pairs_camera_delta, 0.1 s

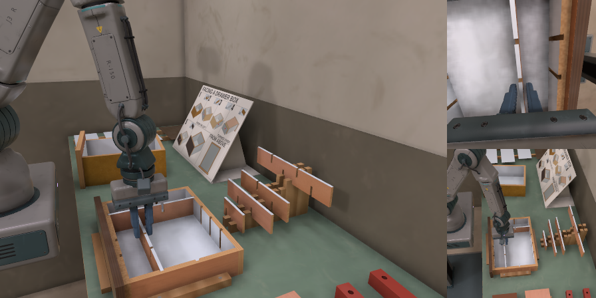R -179 180 721, -1 95 32, -90 13 -42, 16. Base. Camera 1297, 1 -95 -32

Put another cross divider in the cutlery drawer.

position x=+4 y=-26 z=-7 rotation rx=+0.0 ry=+0.0 rz=-0.1
